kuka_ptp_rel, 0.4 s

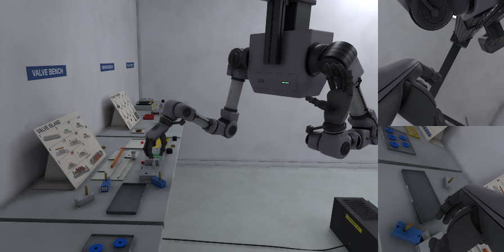R joints 1 7 117 6 -81 3, 472 -300 135, 0 0 -100, 100 0 0, 33, tips 15 24 124, 23 72 125, 5 73 125, -11 40 65, -27 38 59. L joints -40 11 137 7 69 5, 244 278 483, 76 -17 62, 61 -13 -78, 96, tips 15 12 123, 26 -105 124, 5 -106 125, -16 -106 122, -40 -102 103. Torso joints 578. Base. Camera 1039 684 545, -59 -77 -24, -80 60 1

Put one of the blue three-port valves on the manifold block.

R: PTP_REL {A1 0.98, A2 -3.05, A3 -3.79, A4 1.63, A5 2.35, A6 -7.82}
R: GRIP(40.1)
R: SET_ring({ring_x 0.0, ring_y 0.0, ring_z 1.2})
L: PTP_REL {A1 0.05, A2 0.01, A3 -0.02, A4 0.02, A5 -0.02, A6 -0.01}
